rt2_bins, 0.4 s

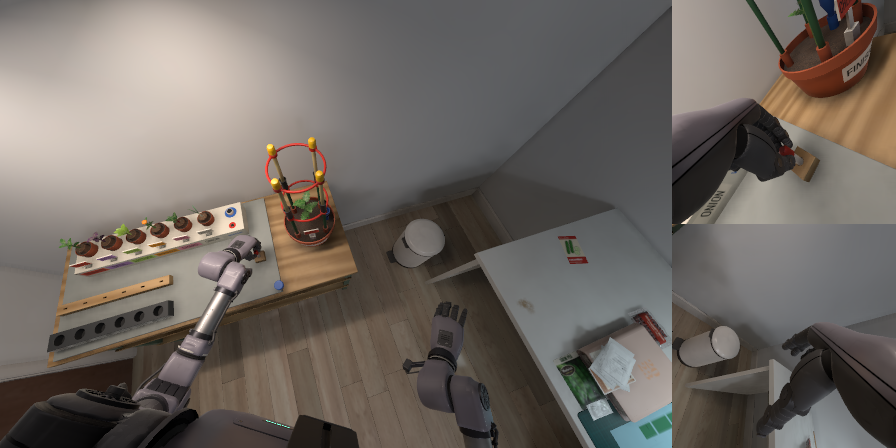R 281 -314 171, 24 -51 -83, 97 11 21, 96, tips 15 -12 123, 26 105 124, 5 106 125, -16 106 122, -40 102 103. L 380 373 82, 0 0 -100, -100 0 0, 8, tips 15 -36 124, 22 -60 125, 5 -58 125, -11 -40 63, -27 -38 57. Base. Camera 217 14 923, 39 9 -92, 23 -97 0

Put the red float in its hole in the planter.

0 128 128 128 128 128 128 0 128 128 128 128 128 128 128 128 128 128 128 128 128 128 128 131 133 158 128 128 128 255 128 128 128 127 129 128 128 129 128 128 128 125 128 128 127 128 128 128
